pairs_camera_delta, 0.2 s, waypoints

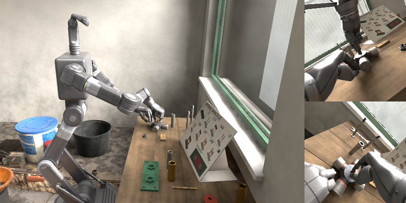R 40 133 1686, -2 94 33, 100 1 3, 2, tips 16 32 124, 16 55 126, 7 45 63, -10 43 56, -22 42 51. L -19 147 1747, 44 90 -2, -84 42 35, 0, tips 14 -40 123, 23 -49 125, 6 -49 125, -10 -41 60, -21 -40 54. Base. Camera 739, 3 -94 -33

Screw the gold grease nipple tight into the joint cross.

R: position x=-1 y=+3 z=+3 rotation rx=-0.6 ry=+5.2 rz=+1.8 grip=-2 thumb thumb_x=+7 thumb_y=+32 thumb_z=-15 index index_x=+6 index_y=-28 index_z=-14 middle middle_x=+0 middle_y=+0 middle_z=+0 ring ring_x=+0 ring_y=-1 ring_z=+0 little little_x=+1 little_y=+0 little_z=+1 | L: position x=+0 y=+0 z=+0 rotation rx=+0.0 ry=+0.0 rz=+0.1 thumb thumb_x=+0 thumb_y=-3 thumb_z=-1 index index_x=+0 index_y=+1 index_z=-1 middle middle_x=+0 middle_y=+1 middle_z=+0 ring ring_x=+0 ring_y=+0 ring_z=+0 little little_x=+0 little_y=+0 little_z=+0
